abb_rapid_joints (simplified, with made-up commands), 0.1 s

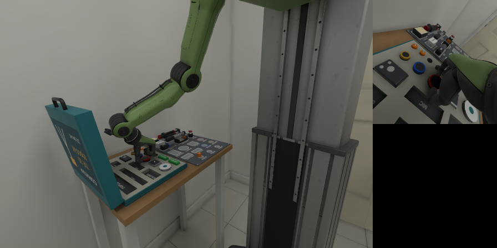R joints 2 21 60 -96 147, 259 -417 819, -2 -3 -100, -90 -44 3, 19, tips 17 23 106, 17 71 107, 7 44 64, -10 42 56. Torso joints 931. Base. Camera 460 237 1159, -52 -81 -27, -83 55 -6
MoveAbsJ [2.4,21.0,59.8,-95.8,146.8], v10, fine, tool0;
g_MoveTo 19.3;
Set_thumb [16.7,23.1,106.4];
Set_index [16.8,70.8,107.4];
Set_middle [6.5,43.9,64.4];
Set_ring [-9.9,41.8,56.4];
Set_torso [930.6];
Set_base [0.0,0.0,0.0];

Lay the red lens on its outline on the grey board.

MoveAbsJ [0.4,21.8,65.6,-100.0,146.8], v300, fine, tool0;
g_MoveTo 4.7;
Set_thumb [17.2,30.6,104.2];
Set_index [17.9,62.3,104.6];
Set_middle [6.5,44.9,62.6];
Set_ring [-9.9,42.8,55.6];
